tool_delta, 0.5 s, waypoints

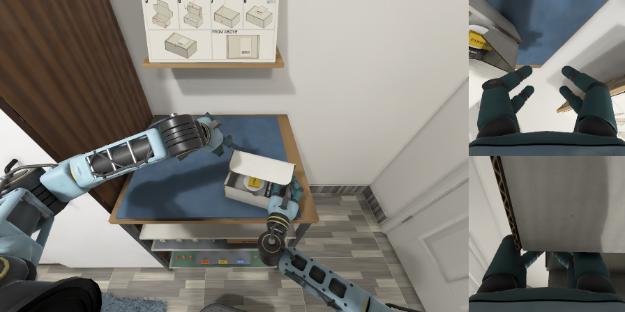R 176 527 362, 38 2 93, -93 -3 38, 0, tips 19 -6 130, 19 6 130, -19 6 130, -19 -6 130. L -48 395 442, 24 63 74, -63 -47 61, 43, tips 18 30 131, 19 -29 131, -19 -30 131, -19 29 131. Base. Head 14 48. Camera 646, 0 74 67, 100 0 0

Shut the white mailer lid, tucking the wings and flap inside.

R500500500500500500500t500527482i500462467m500462467r500537469 L420432511558538569501i500500500m500500500r500501500 B500500500
